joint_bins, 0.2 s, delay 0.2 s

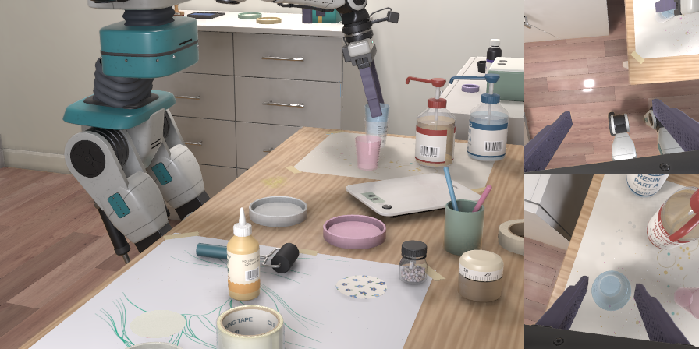R joints 91 8 -104 57 -92 67 -135, 642 -58 845, 26 3 -96, 10 -99 0, 73. L joints 118 34 -101 99 -67 91 -116, 439 138 1029, 0 0 -100, 0 -100 0, 128. Torso joints 324. Camera 950 -1863 1297, -30 90 -32, 95 31 -2

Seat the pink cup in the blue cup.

135 132 132 131 132 135 125 152 128 128 128 128 128 128 128 255 128
